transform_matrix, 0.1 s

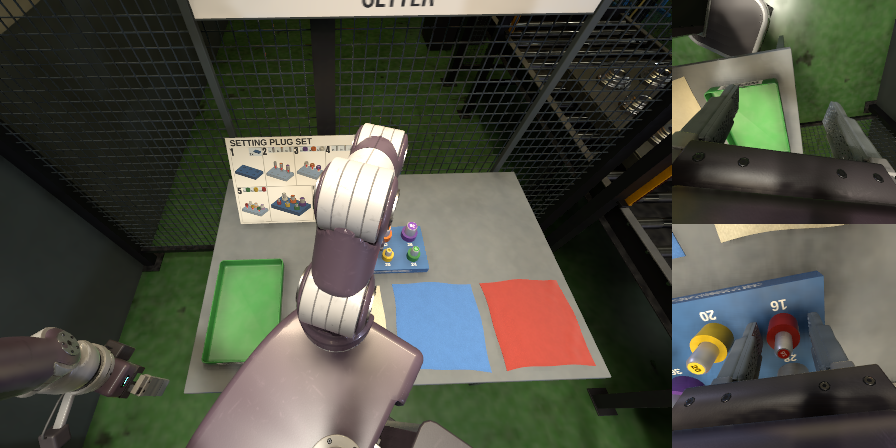R 134 -468 46, 1 -1 -100, 82 57 0, 51. L 331 96 262, 1 0 -100, 96 26 1, 94. Base. Head -57 57. Camera -21 -61 899, 29 -45 -84, -84 -54 0
right matrix: -0.572 0.820 0.006 0.134 0.820 0.572 -0.007 -0.468 -0.009 0.001 -1.000 0.046; gripper: 0.051
left matrix: -0.265 0.964 0.009 0.331 0.964 0.265 0.001 0.096 -0.001 0.008 -1.000 0.262; gripper: 0.094
base: 0.000 0.000 0.000
head: -1.001 1.000

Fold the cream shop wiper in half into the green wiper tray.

right matrix: -0.572 0.820 0.006 0.134 0.820 0.572 -0.008 -0.469 -0.010 0.001 -1.000 0.051
left matrix: -0.265 0.964 0.008 0.331 0.964 0.265 0.002 0.096 -0.001 0.008 -1.000 0.262
